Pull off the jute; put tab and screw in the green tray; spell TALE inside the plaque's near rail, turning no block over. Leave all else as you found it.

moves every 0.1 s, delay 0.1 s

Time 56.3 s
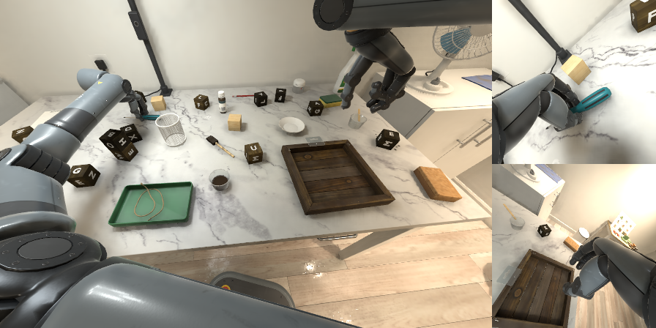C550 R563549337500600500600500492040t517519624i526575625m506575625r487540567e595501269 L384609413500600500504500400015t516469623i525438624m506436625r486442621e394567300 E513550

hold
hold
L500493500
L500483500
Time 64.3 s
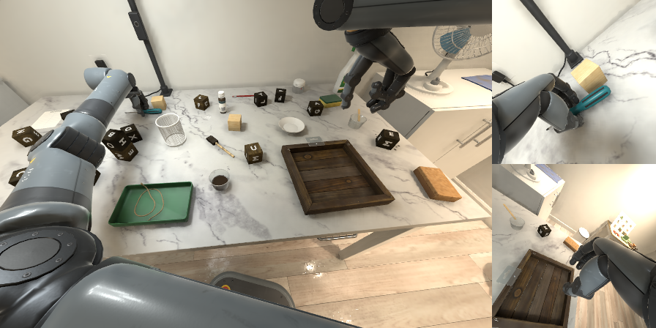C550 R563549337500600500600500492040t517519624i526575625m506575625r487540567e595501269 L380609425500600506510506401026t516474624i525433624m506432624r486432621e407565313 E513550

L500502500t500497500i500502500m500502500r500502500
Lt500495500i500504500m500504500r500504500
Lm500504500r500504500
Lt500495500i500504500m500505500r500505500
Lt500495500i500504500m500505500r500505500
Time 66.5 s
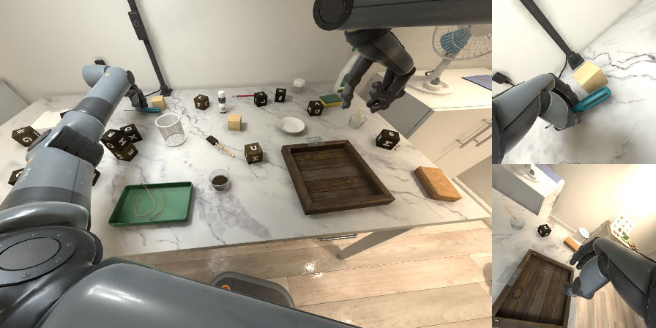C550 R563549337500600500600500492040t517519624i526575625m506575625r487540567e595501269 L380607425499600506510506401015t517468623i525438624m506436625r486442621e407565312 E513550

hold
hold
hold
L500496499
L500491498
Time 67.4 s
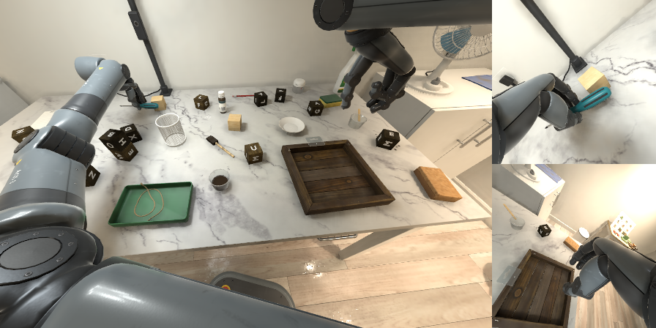C550 R563549337500600500600500492040t517519624i526575625m506575625r487540567e595501269 L380598423499600506510506401015t517468623i525438624m506436625r486442621e402562309 E513550

L502470492500501500500
L505471491501502499500
L513473489502505498500
L521478487504508498500
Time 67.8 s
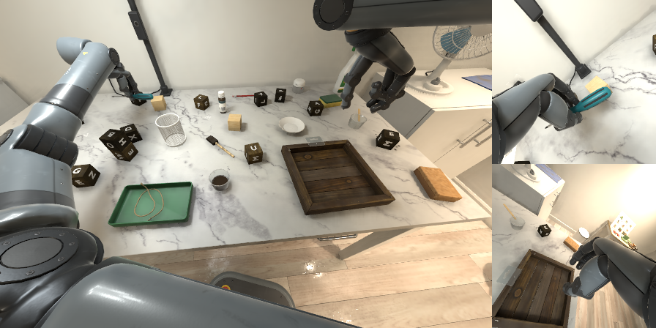C550 R563549337500600500600500492040t517519624i526575625m506575625r487540567e595501269 L382585419500600507508507401015t517468623i525438624m506436625r486442621e397560305 E513550

L531481484506512496500t500491498m500506498e478499476
L539485482508516495500t500489497i500506498
L545487480509518495500t501488496i500507497
L548488480509519495500t501487496m500507497r500502499
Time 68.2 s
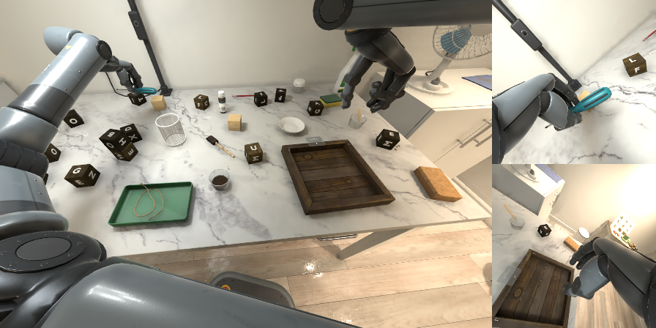C550 R563549337500600500600500492040t517519624i526575625m506575625r487540567e595501269 L397578412507598517489517402014t516468623i525438624m506436625r486442621e388560293 E513550

L548488480509520494500i499507498
L548488480509520494500
L548489481509519494500
L548489481509520494500
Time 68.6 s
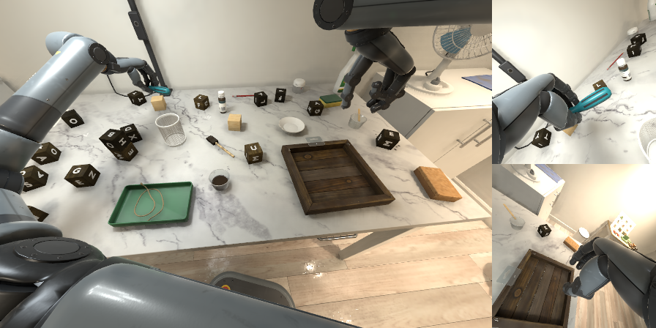C550 R563549337500600500600500492040t517519624i526575625m506575625r487540567e595501269 L418572404520594527464532413014t516468623i525439624m506436625r486442620e384563286 E513550

L548489481509520494500
L548488481509519494500
L547489481508519494500
L547489482507519494500
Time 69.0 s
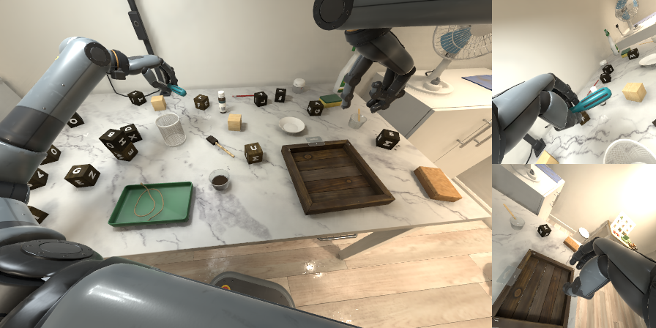C550 R563549337500600500600500492040t517519624i526575625m506575625r487540567e595501269 L439567395536588531444547431014t516468623i525439624m506436625r486442620e385570286 E513550

L548490483505518494500e510512511
L549492485501516493500e511508514
L549495487495513493500
L550497488490511493500
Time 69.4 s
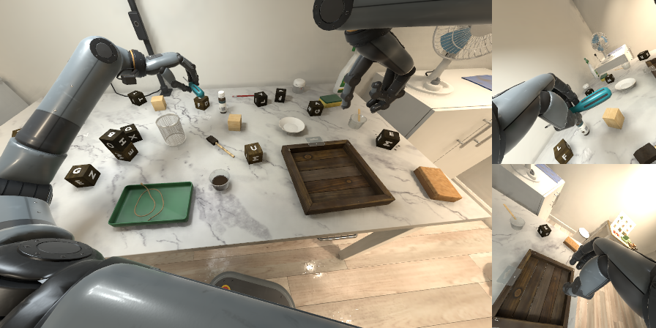C550 R563549337500600500600500492040t517519624i526575625m506575625r487540567e595501269 L461563388551583524434555449014t516468623i525439624m506436625r486442620e390574292 E513550

L550499489486509493500t502489497i500506498
L551501490482508493500t502488497i500507498m500507497
L551502491479507494500t502487497
L551503492478506494500
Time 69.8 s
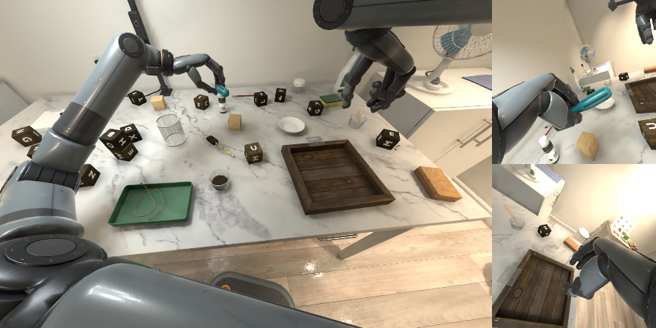C550 R563549337500600500600500492040t517519624i526575625m506575625r487540567e595501269 L484563382560580497432549446014t516468623i525439624m506437624r486443620e400575303 E513550

L551503492478506494500
L552504491479506494500
L552504491479506494500e531502519
L551504491479506494500e533502518
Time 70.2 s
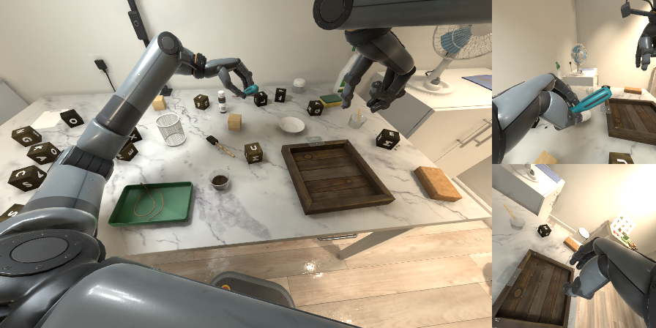C550 R563549337500600500600500492040t517519624i526575625m506575625r487540567e595501269 L506564377565568465430535438014t516468624i525439624m506436624r486443620e413576313 E513550

L551504491479506494500e535504516
L552505491478506494500e538505514
L552505490478506494500e540505512
L552505490479506494500e541505509
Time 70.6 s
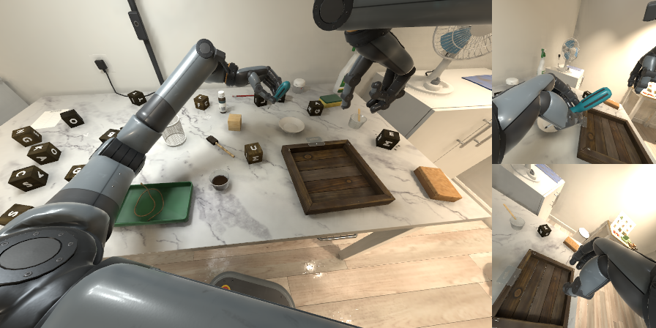C550 R563549337500600500600500492040t517519624i526575625m506575625r487540567e595501269 L529565372565546439426521436014t516468624i525439624m506436624r486443620e430578319 E513550

L552506490479506494500e543504507
L552506490479506494500
L549506490480505494500
L545507490482505495500
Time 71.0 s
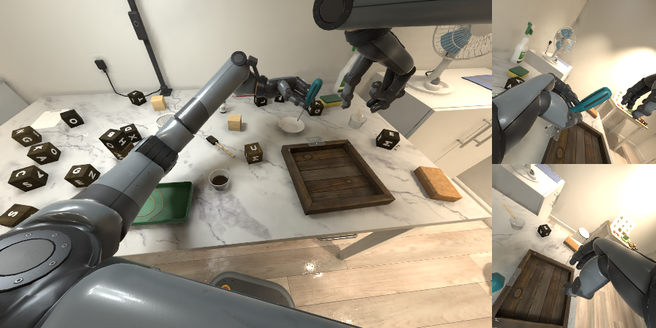C550 R563549337500600500600500492040t517519624i526575625m506575625r487540567e595501269 L552567367560518422420507440014t516468624i525439624m506436624r486443620e450579321 E513550

L533512493486503497500
L521516495491502498500t501489497i500506498
L509518498t501487496i500507497
L503518500499500499500t500491498i500505499m500506498r500500501
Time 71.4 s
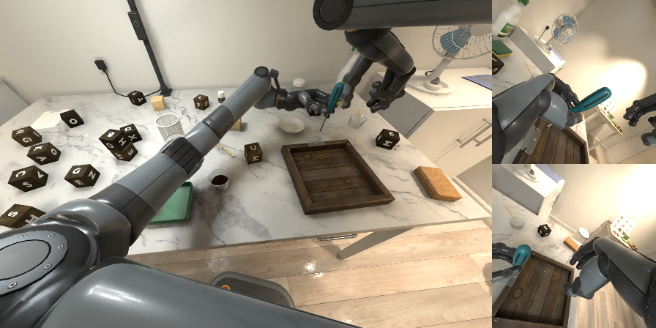C550 R563549337500600500600500492040t517519624i526575625m506575625r487540567e595501269 L564572364556500417417500444014t516468624i525439624m506436624r486443620e461580320 E513550

L500515500r500500501
L500509500r500501500
Lt501491497r500502499
hold
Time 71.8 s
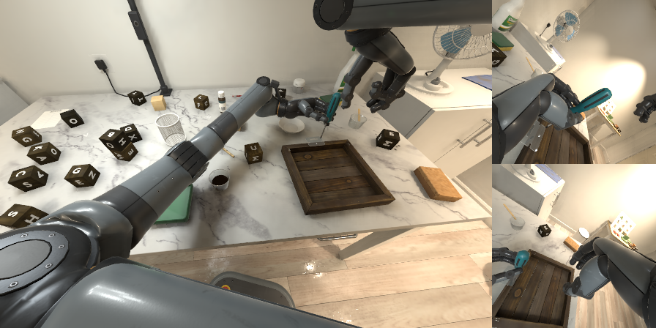C550 R563549337500600500600500492040t517519624i526575625m506575625r487540567e595501269 L565577364557500418418500443015t516469624i525439625m506436625r486442621e463581319 E513550

hold
hold
R501500507e494496502 L500499500500500502500
R501500516e487492505 L499499500499500503500t501491498i500503498m500505498
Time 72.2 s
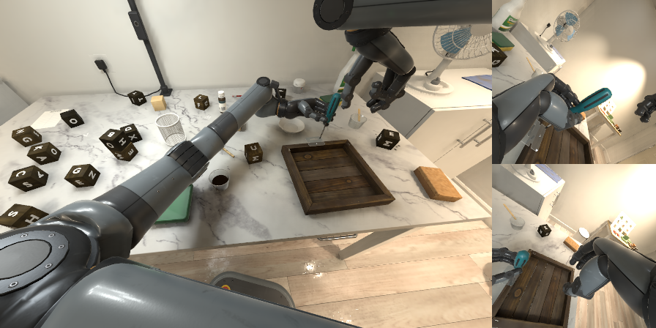C550 R563549337500600500600500492040t517519624i526575625m506575625r487540567e595501269 L565577364557500418418500443014t516469623i525439625m506437625r487443621e463581319 E513550

R501501531e475490511 L499499501498500504500t501492498
R503501544e465491517 L499499501497500505500i500503499
R504502549501500500500e461496521 L500498501498500505500t501493498
R503504546e467505524 L500498501499500503500
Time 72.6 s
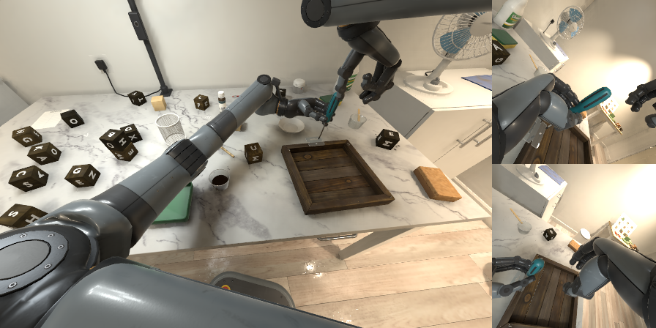C550 R564550352500600499600500492040t517519624i526575625m506575625r487540567e580497276 L565577365557501418418493443015t516469623i525439624m506437624r487443621e461579320 E513550

R502515532 L500499500i500503499
R502528516 Lt501493499
R501535505 Lm500504498
R500534501 Lr499500500
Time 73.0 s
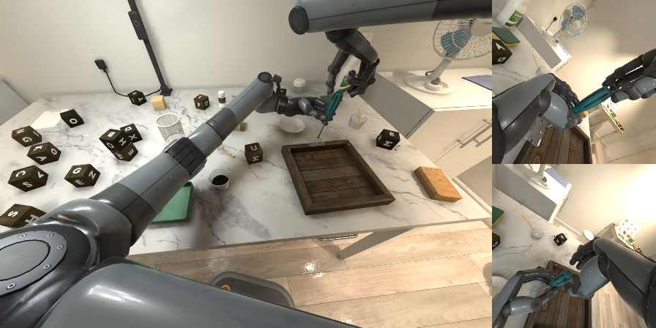C550 R565557364500600499600500492040t517519624i526575625m506575625r487540567e576501282 L565577365557502418418491443015t517469623i525439624m506437624r487443621e461579320 E513550

R500526500
R500516500
R500508499
Re498498499
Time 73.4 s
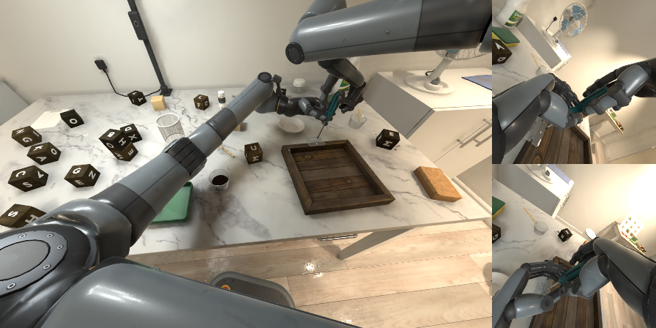C550 R565568364500600500600500492040t517519624i526575625m506575625r487540567e578505284 L565577365557502418418491443015t517469624i525439624m506437624r487443621e461579320 E513550

hold
Rt500503500i500497500m500497500
Rt500506500i500495500m500495500
Ri500495500m500495500
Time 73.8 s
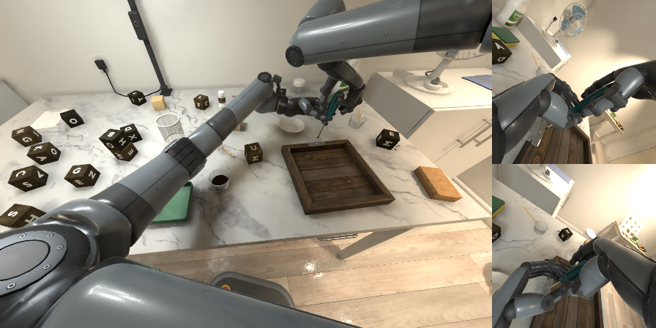C550 R565569364500600500600500492039t517520624i526574625m506575625r487540567e577504284 L565577365557502418418491443015t517469624i525439624m506437624r487443621e461579320 E513550

Rt500505500i500495500m500495500
Rt500505500i500495500m500495500
Rt500505500i499495500m500495500
Rt500499500i499495500m500495500
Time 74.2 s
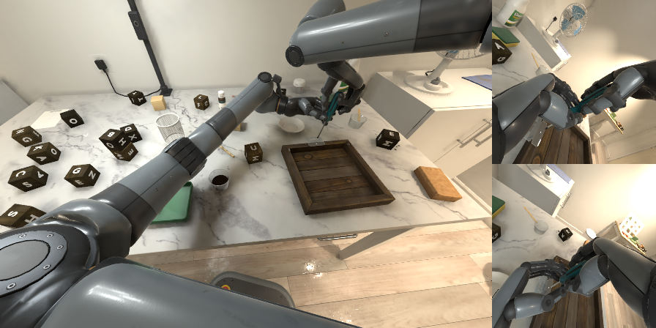C550 R565569364500600500600500492024t517527624i525567625m506567625r487540567e577504284 L565577365557502418418491443015t517469624i525438624m506437624r487443621e461579320 E513550

Ri499495500m500495500 Lt499494498
Ri499494500m500495500
Ri500500499m500495500
Rm500495500
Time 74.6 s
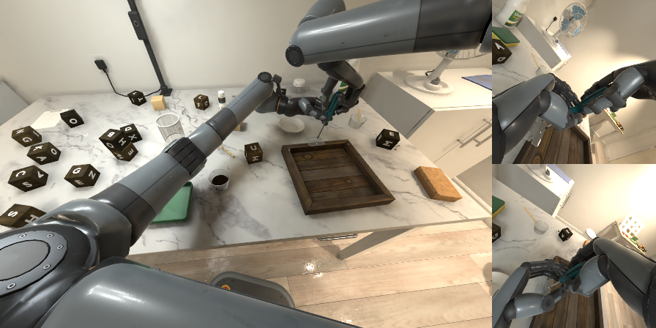C550 R565569364500600500600500492020t517524624i525561625m506561625r487540567e577504284 L565577365557502418418491443015t516470624i525439624m506437624r487443621e461579320 E513550

Ri500502500m500497500
Rt500507499i500496500m500499499r500500499
Rt500509498i500494499m500498498r500500497
hold
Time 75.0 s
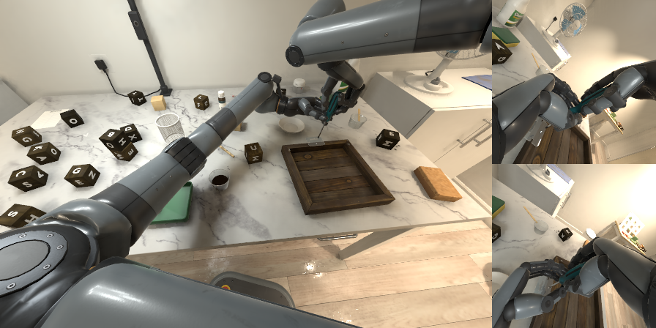C550 R565569364500600500600500492019t517525624i525561625m506559625r487540567e577504284 L565577365557502418418491443015t516469623i525439624m506437624r487443621e461579320 E513550

Rt501508498m500497498r500500497
Rt501509498r500500497 Lt501493499i500502500
Rr500500497
Rr500500497
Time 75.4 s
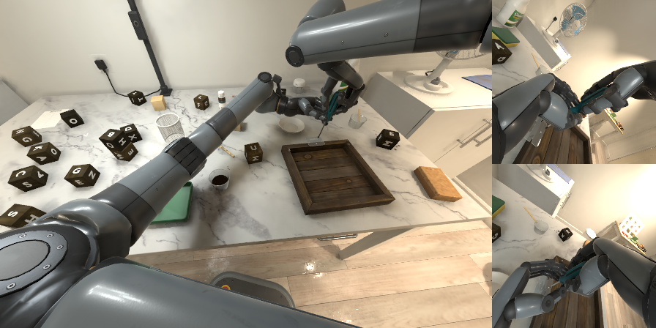C550 R565569364500600500600500492017t517526624i525561625m506559624r487540562e577504284 L565577365557502418418491443015t516470624i525439624m506437624r487443621e461579320 E513550

Rm500496499r500500497 Lt501495499i500502499m500503499
Lt500498500i500501500m500501500
Rr500501498 Lt500501500i500499500m500499500r500499500
Lt500501500i500499500m500499500r500498500
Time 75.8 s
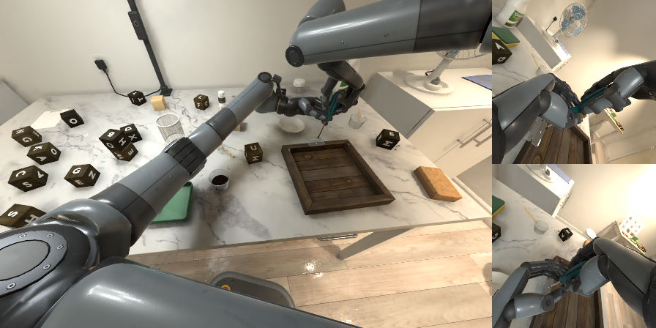C550 R565569364500600500600500492017t516527623i525561625m506559625r487541559e577504284 L565577365557502418418491443017t516470624i525438625m506436625r487443621e461579320 E513550

Lt500502500i500498500m500498500r500497500
Rr500501499 Lt500502500i500497500m500497500r500497500
Lt500506500i501494500m500494500r499493500
Lt500510499i501489500m500489500r499490500
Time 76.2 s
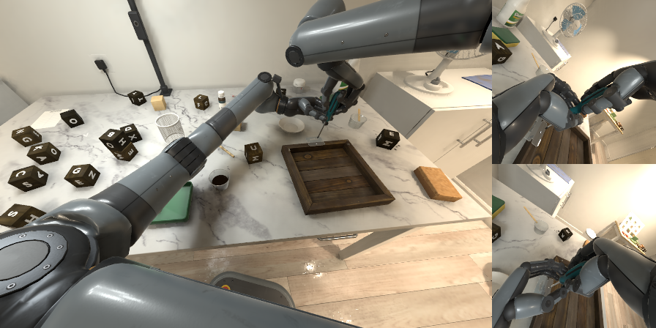C550 R565569364500600500600500492017t516527623i525561625m506559624r487542558e577504284 L565577365557502418418491443022t516473624i525436625m506433625r486439621e461579320 E513550

Lt500509499i501490500m500492500r499486500
hold
hold
Li500499500
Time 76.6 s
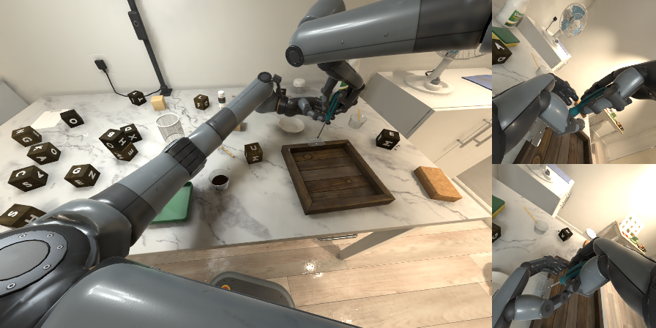C550 R565569364500600500600500492017t516527623i525561625m506559624r487542557e577504284 L565577365557502418418491443041t516482623i526425625m506424625r485425621e461579320 E513550

Lt501500500
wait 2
L497500503t500498500i500502500m500503500r500502500
L494500508i500501500m500501500r500504500
L488499516500499501500t500494500i500503500m500502500
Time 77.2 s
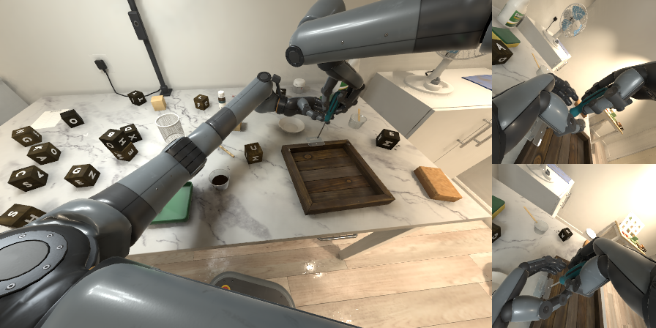C550 R565569364500600500600500492017t516527623i525561625m506559624r487542557e577504284 L563577367557502418418491443039t517481623i526425625m506426625r485426621e462578321 E513550

L483499519502498502500t500501500i500499500m500501500
L482501511506495505500t500497500i500502500m500502500e478500503
L483504498509492509500t500500501e458512500
L484506489511491511500t500497500e451514497
